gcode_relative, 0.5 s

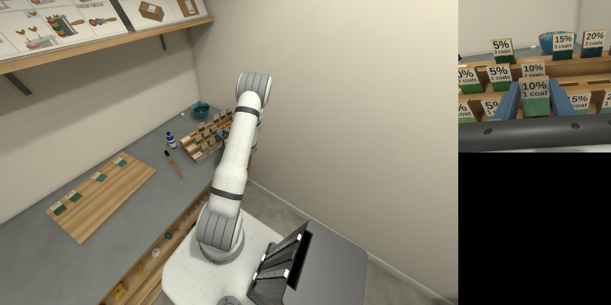R 402 -448 944, 97 -20 -16, -20 -98 0, 39. Base. Camera -32 86 1574, 37 -53 -76, -82 -57 0

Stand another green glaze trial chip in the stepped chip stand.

G91 G1 X0.4 Y0.0 Z-5.3 A0.0 B0.0 C-0.3 S0.9
